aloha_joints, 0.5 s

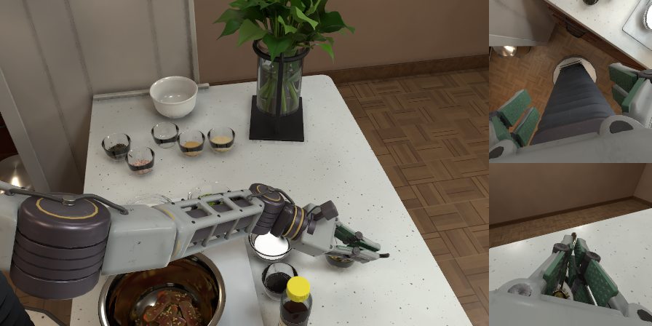R joints 77 78 -109 72 14 -50 -48, 574 -860 82, 41 -82 -41, -90 -30 -31, 6. L joints 107 21 -81 116 -69 96 -83, 349 -49 347, 0 0 -100, 0 -100 0, 112. Torso joints 456. Camera -20 -975 851, 60 41 -69, 56 -83 0
[1.860, 0.360, -1.409, 2.017, -1.213, 1.684, -1.441, 1.00, 1.336, 1.357, -1.905, 1.259, 0.239, -0.867, -0.840, 0.05, 0.456]

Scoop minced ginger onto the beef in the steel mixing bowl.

[1.860, 0.360, -1.409, 2.018, -1.212, 1.684, -1.440, 1.00, 1.394, 1.272, -1.847, 1.089, 0.720, -0.954, -1.277, 0.00, 0.456]
